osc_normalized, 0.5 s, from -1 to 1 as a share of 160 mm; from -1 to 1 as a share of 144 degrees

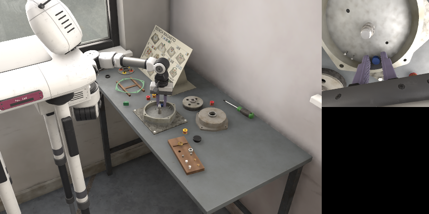R 658 62 40, -1 0 -100, -78 62 1, 23. Base. Camera -118 -1211 1065, 42 70 -57, 85 -52 0

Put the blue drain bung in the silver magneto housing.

[-0.001, -0.001, 0.049, 0.000, 0.000, 0.000, 0.62, 0.000, 0.000, 0.000]
